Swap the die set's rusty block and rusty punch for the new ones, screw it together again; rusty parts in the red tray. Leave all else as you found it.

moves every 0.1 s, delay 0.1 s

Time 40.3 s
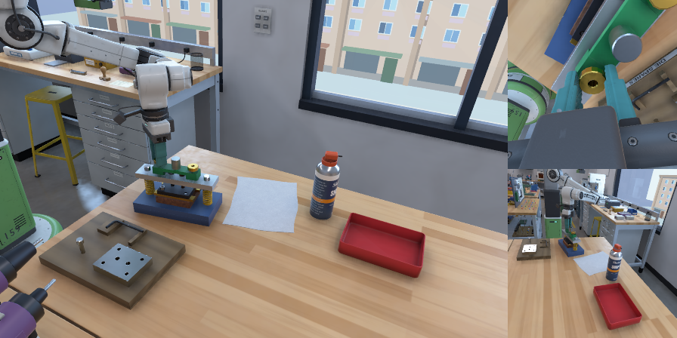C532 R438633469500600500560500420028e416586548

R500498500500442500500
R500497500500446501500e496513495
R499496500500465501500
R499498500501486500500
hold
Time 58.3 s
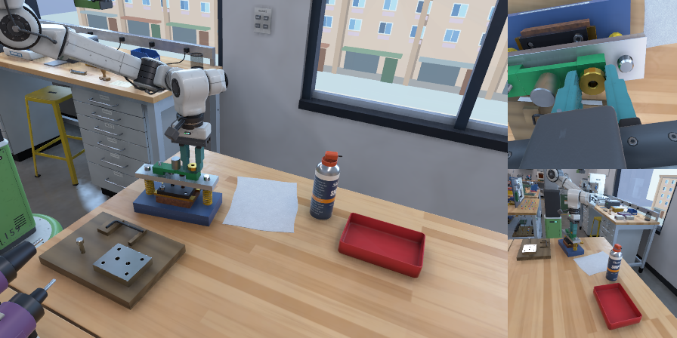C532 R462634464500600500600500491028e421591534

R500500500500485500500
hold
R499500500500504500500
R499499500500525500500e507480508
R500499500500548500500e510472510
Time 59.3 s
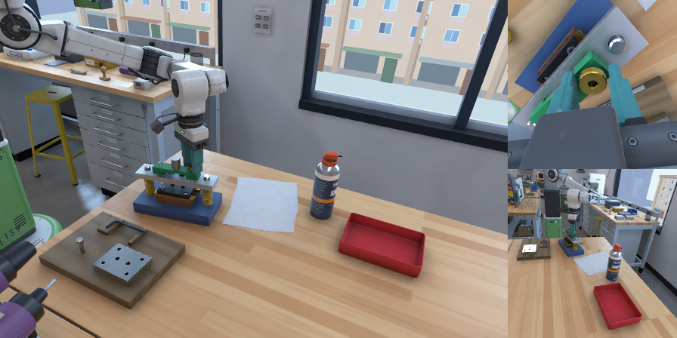C532 R462634463500600500555500417036e424583536

R499499500499562500500
R500499500500562500500
R500499500500562500500e504486501
R500499500500562500500
R500499500500562499500
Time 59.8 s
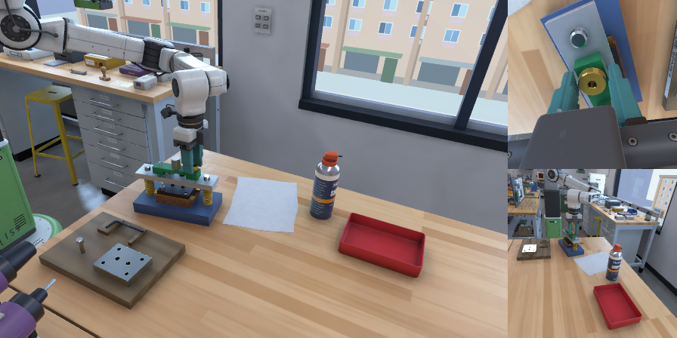C532 R462634463500600500459500409036e426576538

R499500500500561500500
R500500500500560500500
R500500500500560500500
R500500500499561500500
R500499500499562500500e502490501
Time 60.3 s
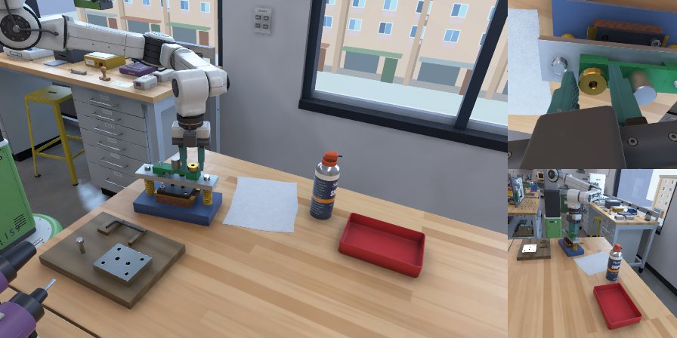C532 R462634463500600500400500506036e427572538

R500499500500562499500
R499499500500562499500
R499500500500562500500e502491500
R500500500500562500500
R500500500500563500488
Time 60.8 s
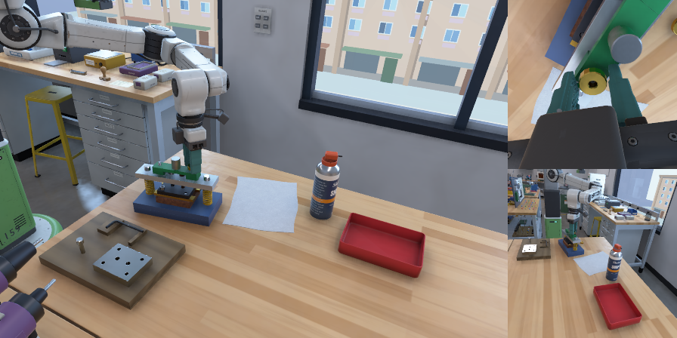C532 R462634464500600500461500592036e428568538

R500499500499562500500e501492501
R500499500499559500500
R500500500500540500500
R500500500500517500500
hold
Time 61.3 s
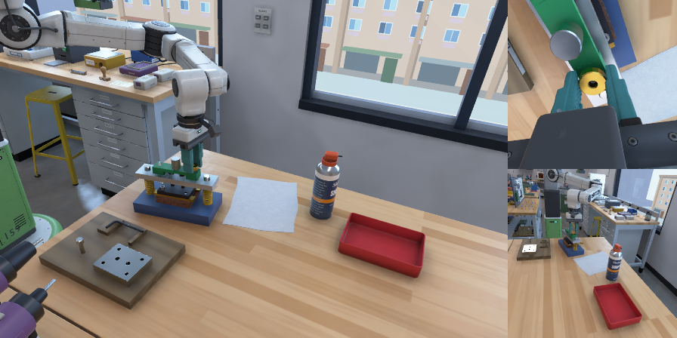C532 R462634463500600500549500587029e429564538

hold
R500499500500499500493
R500499500500500500504
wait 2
R500499500500475500500
R500499500500450500500e499503501
R500499500500439500500
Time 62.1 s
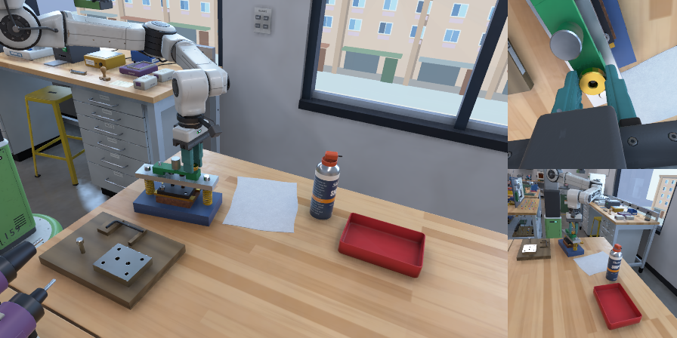C532 R462634464500600500539500592029e429565538

R500499500500438500500
R500499500500437500500e499506499
R500499500500438500500
R500499500500438501500
R500499500500438501500e499508499
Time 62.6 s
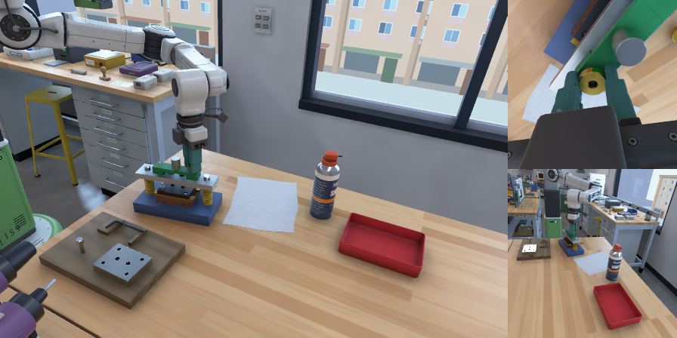C532 R462634463501600499435501576029e428568538

R500499500501438501500
R500499500501438500500
R500499500501437500500e498509499
R500499500500437501500
R500499500500438500500e498509498
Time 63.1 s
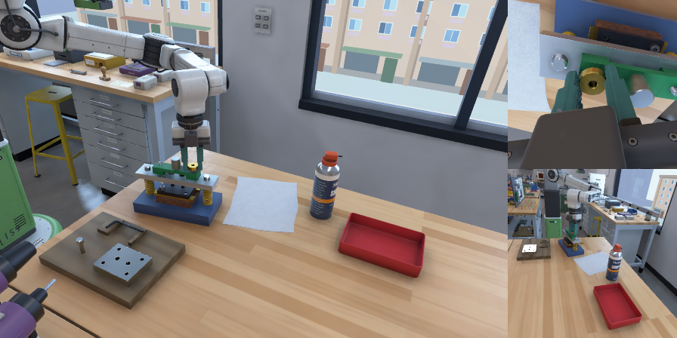C532 R462634463500600500403500474029e427573538

R500499500500438500500
R500499500500438500500e497511499
R500499500500438500500
R500499500500438500500e497512497
R500499500500437500500
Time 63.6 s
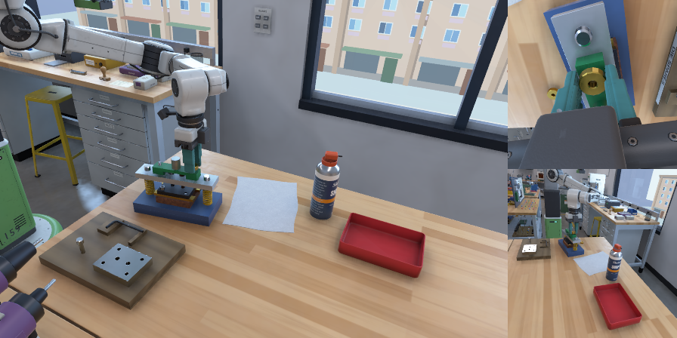C532 R462634463500600500481500402029e425579537

R500499500500437500500e496513497
R500499500500438501500
R500499500500438500500e496514496
R500499500500438500500
R500499500500438500500e495515494
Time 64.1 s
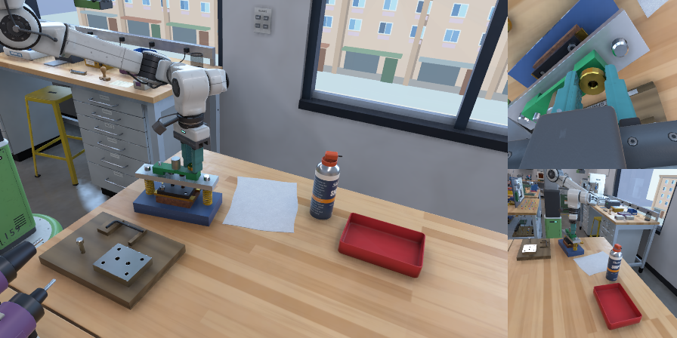C532 R462634464500600500580500440029e423587535

R500499500500442500510
R500500500500463500507
R500500500500485500500
hold
R499500500500504500500
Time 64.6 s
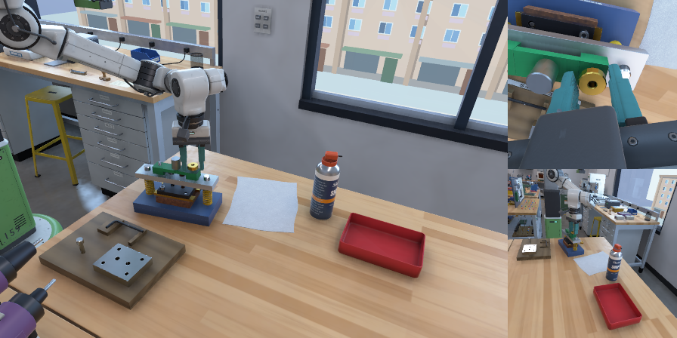C532 R463634464500600500599500514039e421593533

R499499500500525500500e505485507
R500499500500548500500e509472511
R500499500500560500500
R499500500500562500500e506481506
R499500500499562500500
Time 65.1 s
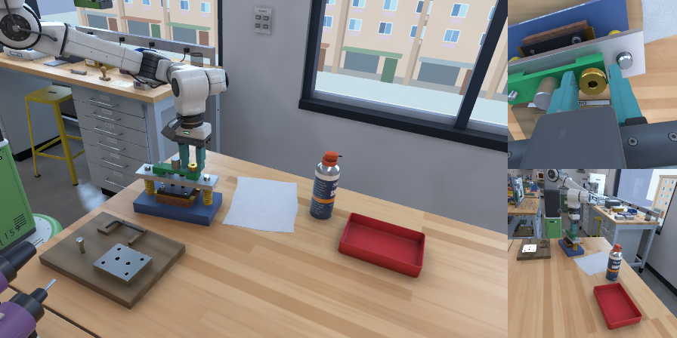C532 R463634464501600500591500459036e423585536

R500499500499562500500e504484505
R500499499500562500500
R500500500500562500500
R500500500500562500500e503488502
R500499500500562500500
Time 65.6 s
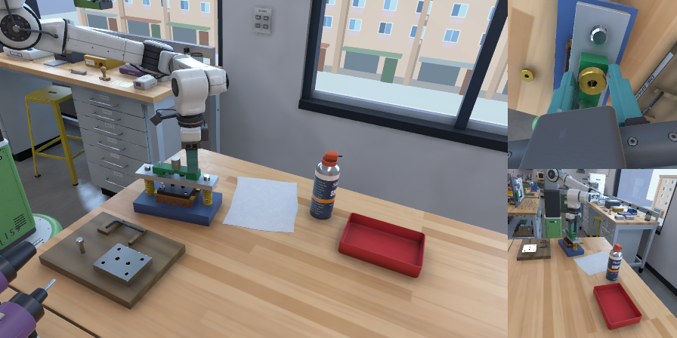C532 R462634463500600500503500400036e426578537

R499499500500562500500e504486501
R499500500500562500500
R500500500500561499500
R500500499499560500500
R500499500500561500500
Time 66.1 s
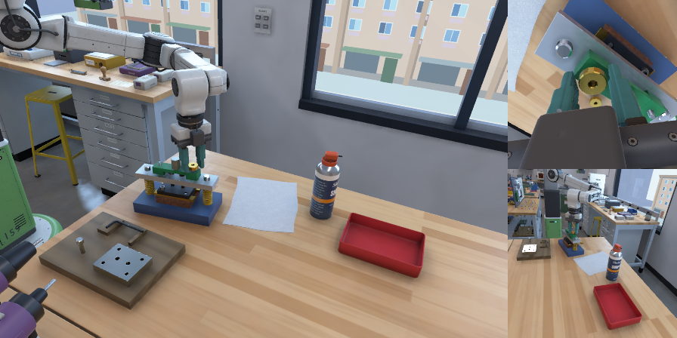C532 R462634464500600500417500444036e427572538

R500499501500562500500
R500499500500562499500
R500500500499562500500e502491500
R499500500500562500500
R500500500500562500500
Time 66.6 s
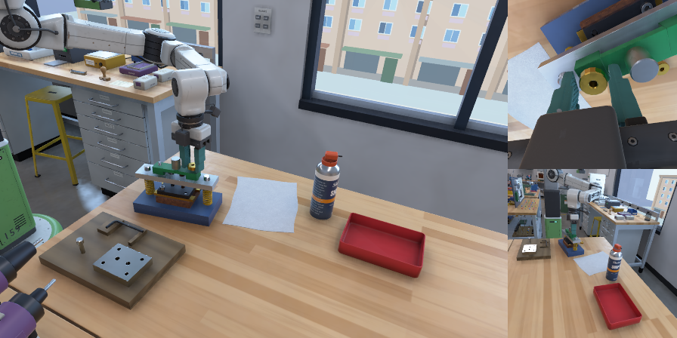C532 R462634463500600500419500558036e428569538

R500500500500562500500e502492499
R500499500499562500487
R500499500499562500500e501492501
R499500500499559499500
R500500500500540499500
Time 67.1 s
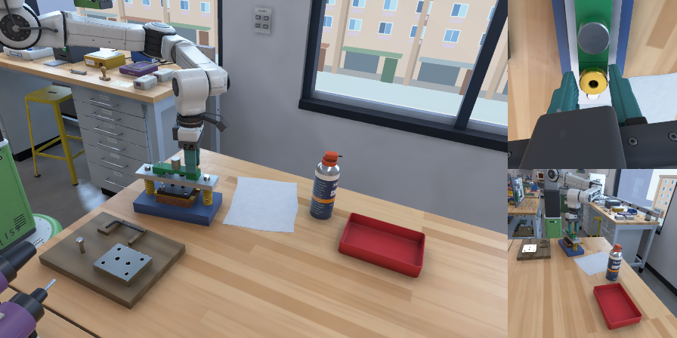C532 R462634463500600500516500599036e429565538

R500499500500517500500
hold
R500499500500500500494
hold
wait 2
R500499500500475500500e500500500
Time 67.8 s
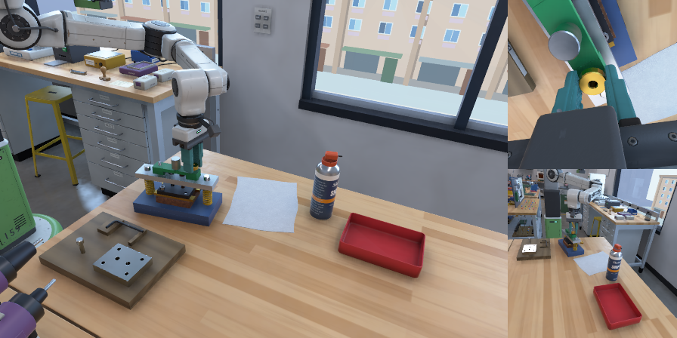C532 R462634463500600500550500586028e429564538

R500499500500450500500
R500499500500439500500e499505500
R500499500500438500500
R500499500500437501500e499506500
R500499500500437501500
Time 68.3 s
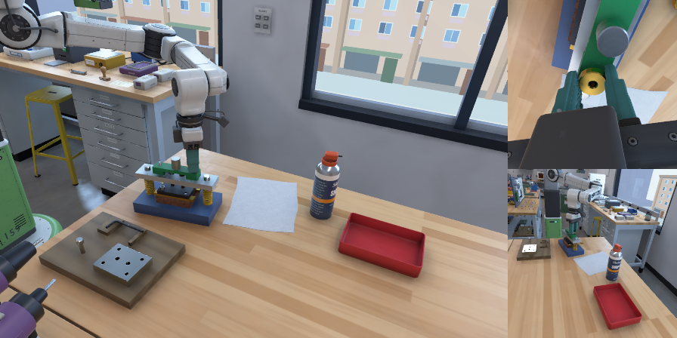C532 R462634464500600500463501593028e428566538

R500499500500438500500
R500499500501438500500e499507499
R500499500500438501500
R500499500500438501500e499507498
R500499500500438501500
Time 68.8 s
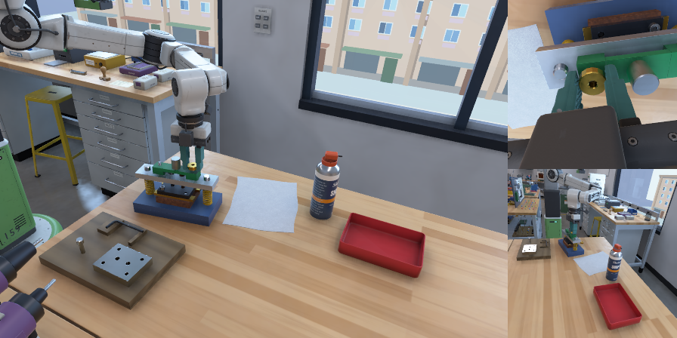C532 R462634464500600499400500508028e427571538

R500499500500438501500
R500499500500437501500e498510498
R500499500500437501500
R500499500500438501500
R500499500500438501500e497511499
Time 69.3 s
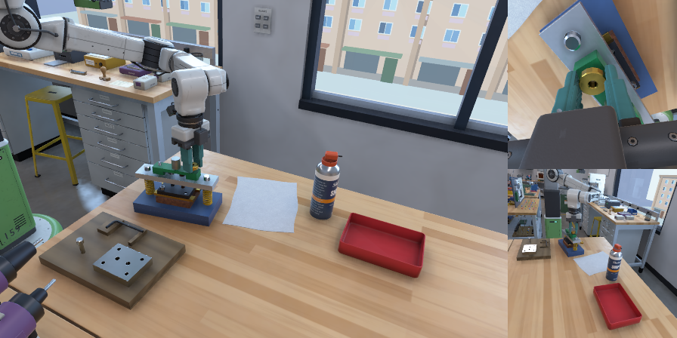C532 R462634464500600500450500413028e426576538

R500499500500438500500
R500499500500438500500
R500499500500438500500e496513497
R500499500500438500500
R500499500500437500500e496513496
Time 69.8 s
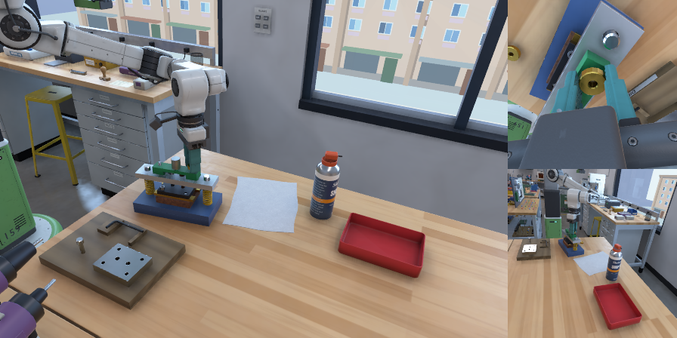C532 R462634463500600500556500417028e424583536

R500499500500437500500
R500499500500438500500e496515495
R500499500500442500510
R500499500500463500507
R500499500500485500500
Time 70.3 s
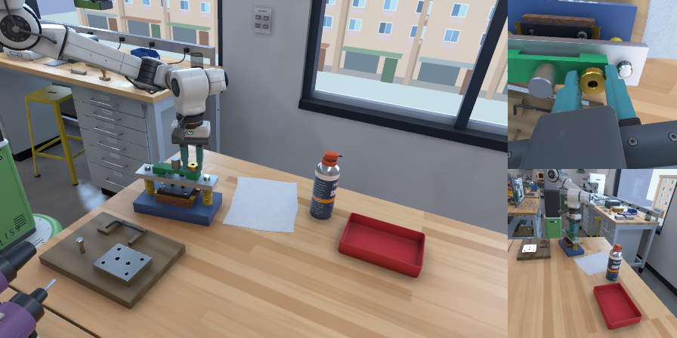C532 R462634463500600500600500509028e422591534

hold
hold
R499500500
R499500500500504500500
R499500500500524500500e502492504
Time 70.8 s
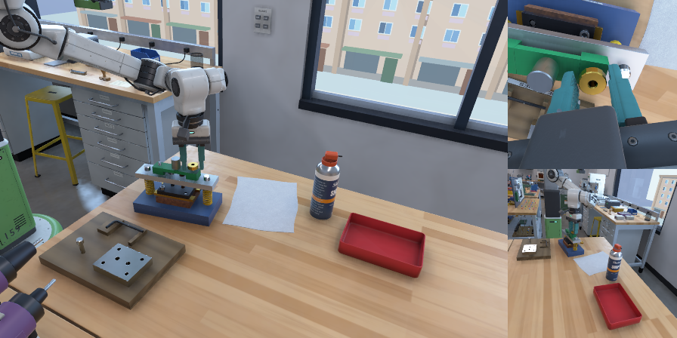C532 R462633463500600500599500515035e421592533

R500500500500545500500
R500499500500556500500e505483506
R500500500500558500500
R500499500500558500500
R499500500500558500500e504487504
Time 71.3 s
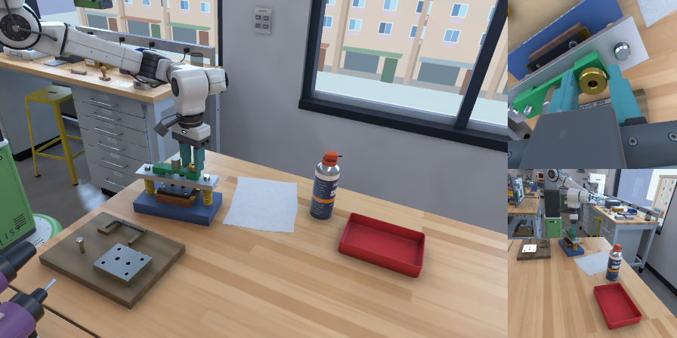C532 R462634464501600500576500435035e423586535

R500499500499558500500
R500499500500558500500e504485504
R500499500500558500500
R499500500500558500500e504486502
R499500500500558500500
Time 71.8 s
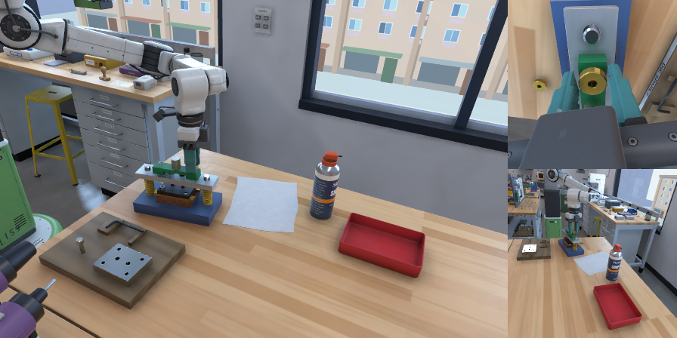C532 R462633463500600500482500402035e425579537

R500499500500558500500
R500499500500558500500e503489501
R500500500500558500500
R500500500500558500500e503489500
R500500499499558500500
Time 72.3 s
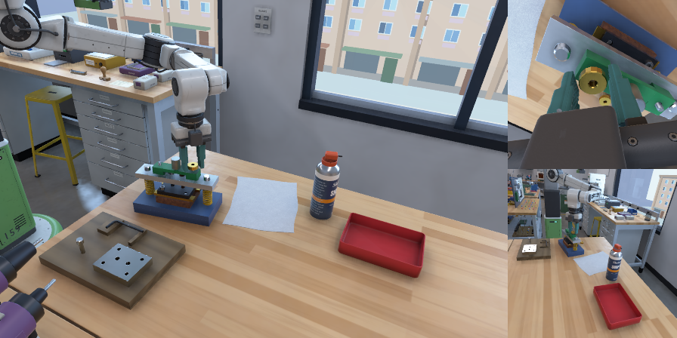C532 R462634464500600500406500466035e427573538

R500499500499558500500e502490501
R500499500500558499500
R500499500500558499500
R499500500500558500500e502491500
R499500500500558500500
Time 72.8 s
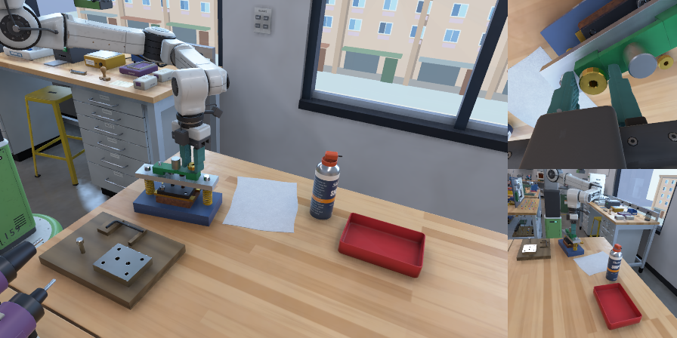C532 R462633463500600500423500564035e428569538

R500500500500559500488
R500499500500559500500e501492501
R500499500499554500500
R500500500499534500500
R500500500500514500500
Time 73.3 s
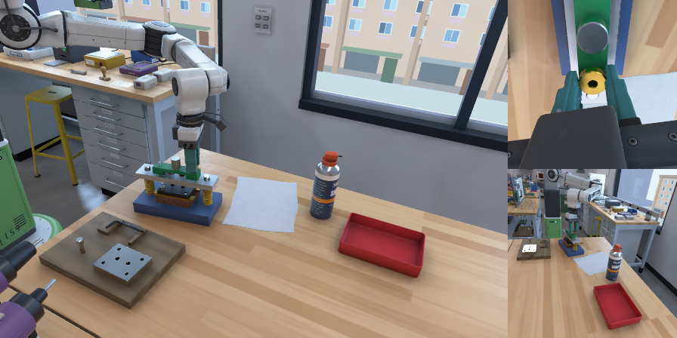C532 R462633464500600500512500599029e429565538

hold
R500500500500500500494
hold
hold
hold
R500500500500476500500
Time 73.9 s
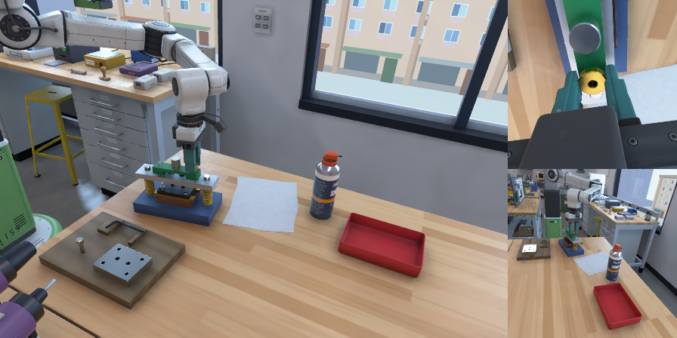C532 R462633464500600500518500598028e429565538

R500500500500453500500e499503501
R500500500500443500500
R500500500500442500500
R500500500500442500500e499507499
R500500500500442500500
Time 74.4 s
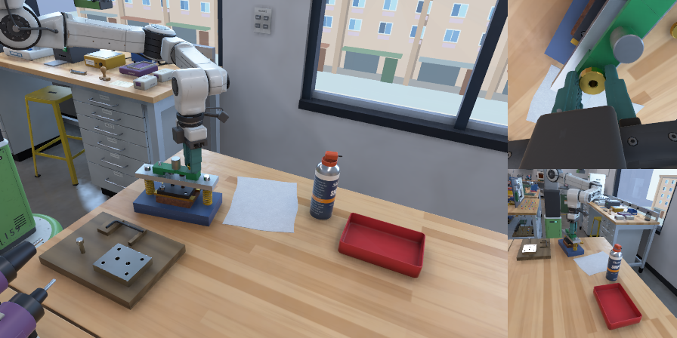C532 R462633464500600500438500579028e428567538

R500500500500442500500
R500500500500442500500e499507499
R500500500500442501500
R500500500500442501500
R500500500500442501500e498509499
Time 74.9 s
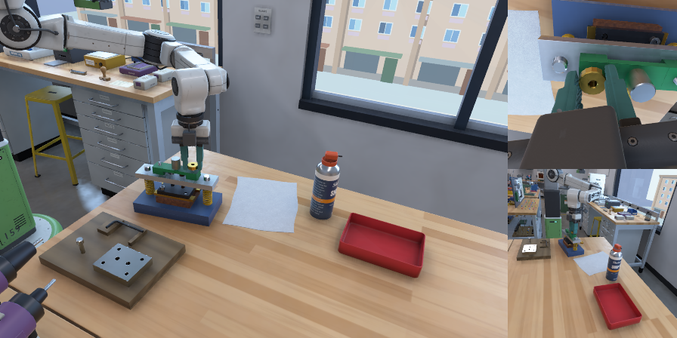C532 R462633464500600500401500486028e427571538

R500500500500442501500
R500500500500441501500
R500500500500441501500e498510498
R500500500500442500500
R500500500500442500500
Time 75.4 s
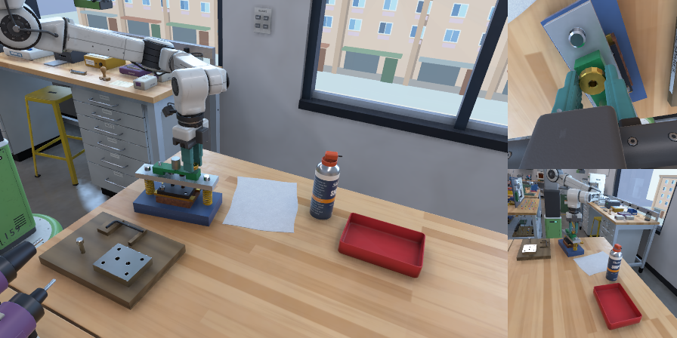C532 R462633464500600500463500407028e426576538

R500500500500442500500e497512498
R500500500500442500500
R500500500500442501500e497511497
R500500500500442501500
R500500500500442500500
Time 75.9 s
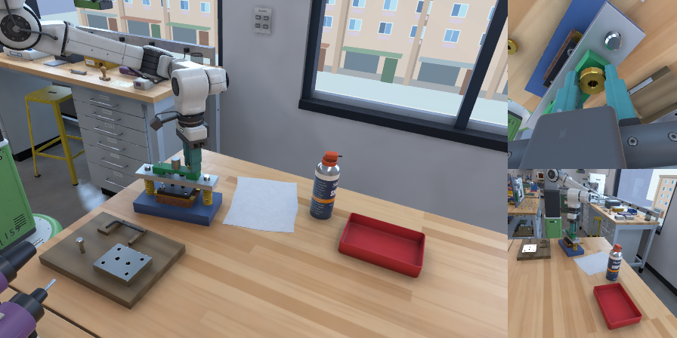C532 R462633463500600500562500421028e424582536

R500499500500442500500e496514496
R500498500500441500500
R500497500500445500500
R499498500501465500500e498507496
hold
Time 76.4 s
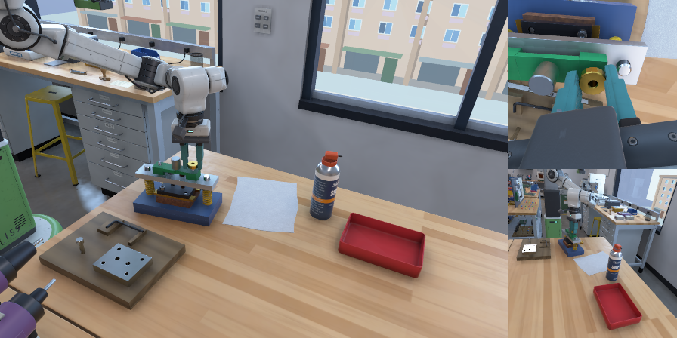C532 R462633464500600500600500509028e422590534

R500499500500498500500
hold
hold
R500494500500511500500
R500488501500524500500e506481507
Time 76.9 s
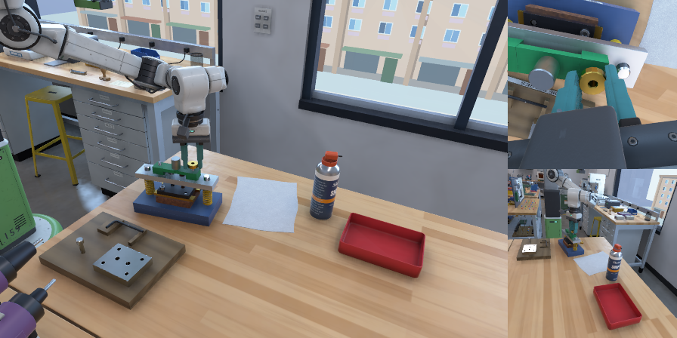C532 R462632463500600500599500513028e422590534

R500486506500537500500e507470513
R501489513500546500500e503473517
R503498523500551500500e495484521
R504509531500552500500e489493524
R504523534499551500500e485500524
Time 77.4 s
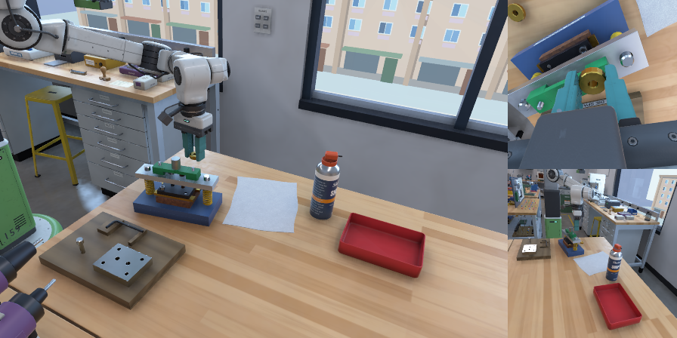C532 R464629470501600500581500441028e423580540

R504536533500549500500e484505521
R504546530500544500500e483514515
R504550526500539500500e483521509
R503552524500536500500e485521506
R503549522500534499500e488516505
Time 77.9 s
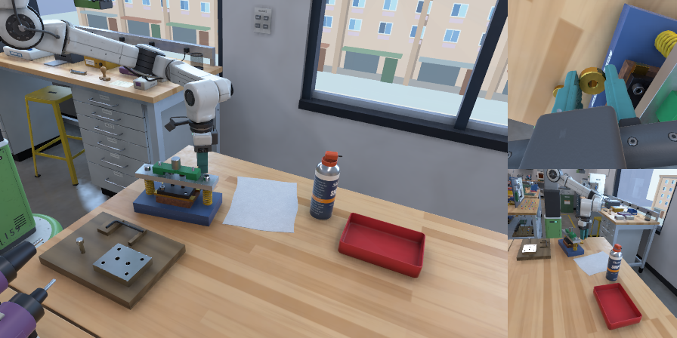C532 R466650486500600500514500401028e415585550

R502538518500526499500e491510504
R501525511500518500500
R501512506500509500500
hold
hold
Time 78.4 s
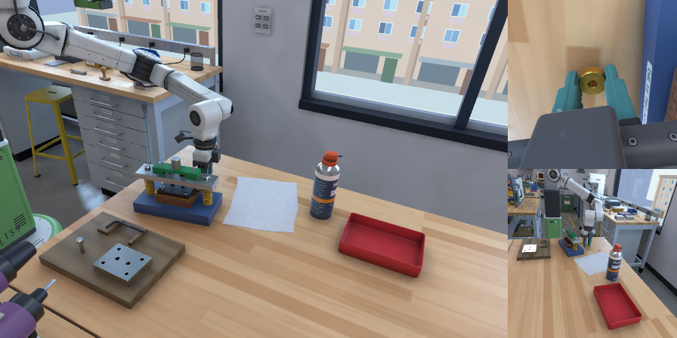C532 R467665493500600500480500402028e411590551

hold
R500507499
R500513499500501500514
R499511500
hold
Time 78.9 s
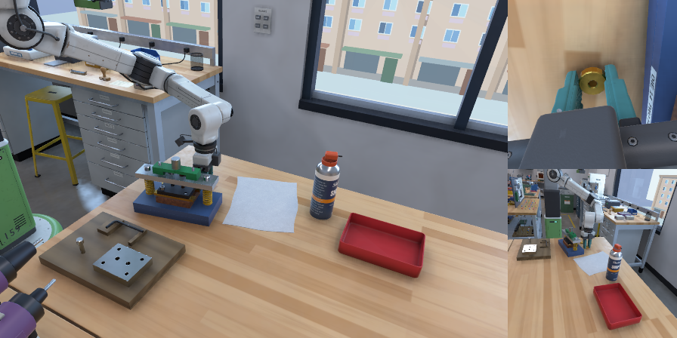C532 R467669493500600500479500402028e411591551

R500500500
hold
hold
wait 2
R499487500
R499474499500500500507
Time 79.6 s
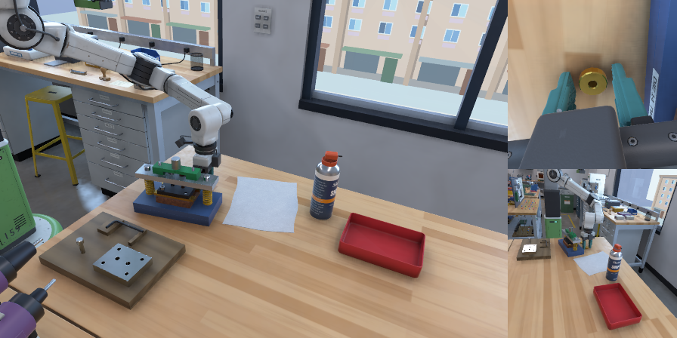C532 R467669493500600500479500402042e411592550

R497463495
R493458489e507479506
R489449483
R486442478500501500500
R485438475
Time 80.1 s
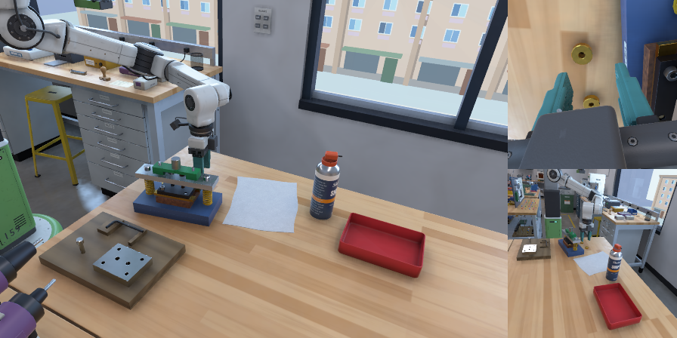C532 R465653490500600500479500402049e413583553

R484441473500501500500e516472493
R478459465500502500500e518479486
R474480458
R478504464500501501500
R486517478
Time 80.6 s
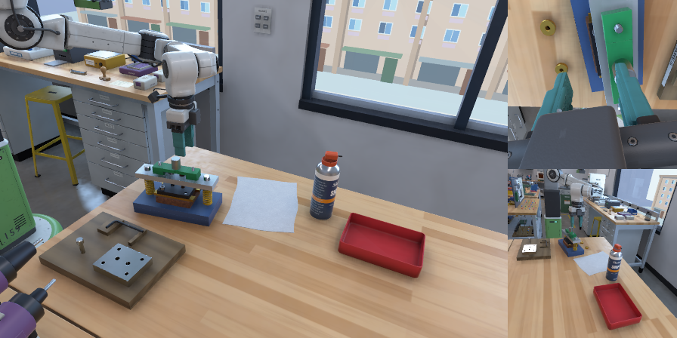C532 R454626472501600500477500403049e421573548

R494516490
hold
hold
hold
hold
R499508500
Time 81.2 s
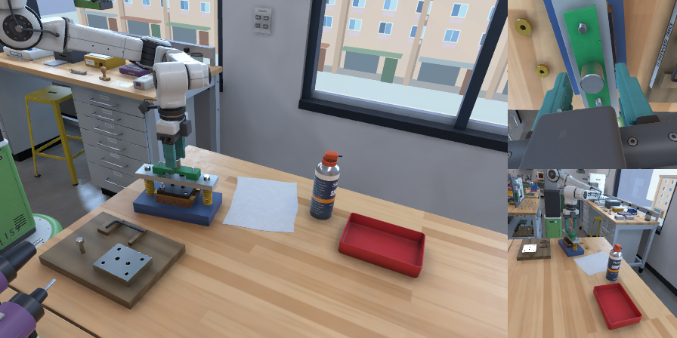C532 R450631466500600500476500403049e423577544

R499516501
R500519501
R501515500
R500509499
hold
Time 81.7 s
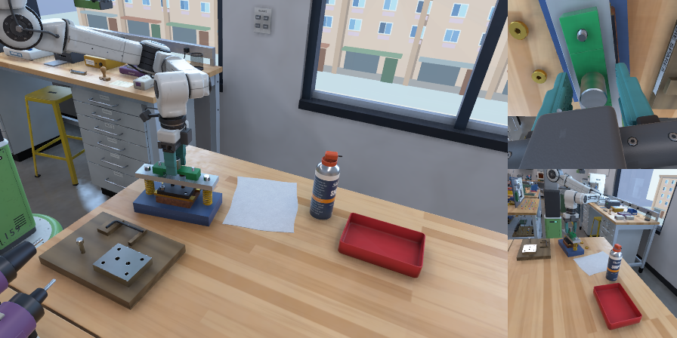C532 R450638466500600500476500403049e421581544

hold
R500500500500500500474
hold
hold
hold
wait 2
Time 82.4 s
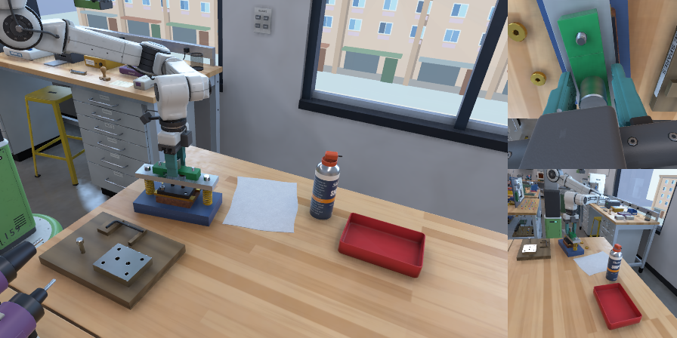C532 R450639466500600500476500403037e421581544

hold
R499499500
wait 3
R500487500e503490501
R500476501
R501468503
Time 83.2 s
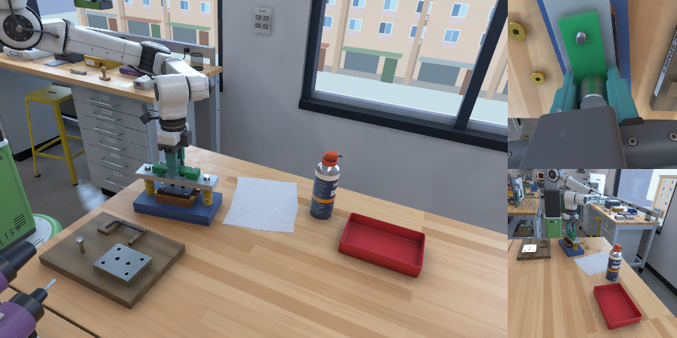C532 R450637466500600500476500403032e421580544

R501469507
R505483525
R507502542e479499530
R509519554e471505535
R509527556e467509534
